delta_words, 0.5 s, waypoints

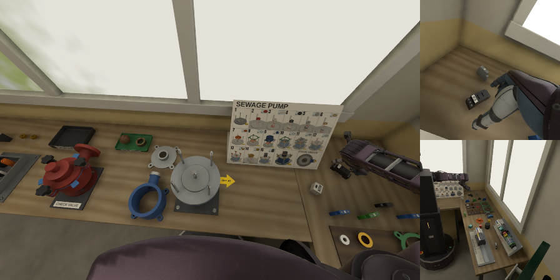R 562 571 265, 8 95 29, 96 0 -28, 52, tips 13 -4 105, 13 83 106, 5 37 62, -8 34 55, -18 33 50. Base. Camera 666, 0 83 56, 100 0 0

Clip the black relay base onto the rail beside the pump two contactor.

R right 30 down 21 away 6 tipaway 2 cw 26 tipright 1 open 1t500499500i500500500m500500499r500500499l500500500 B500500500
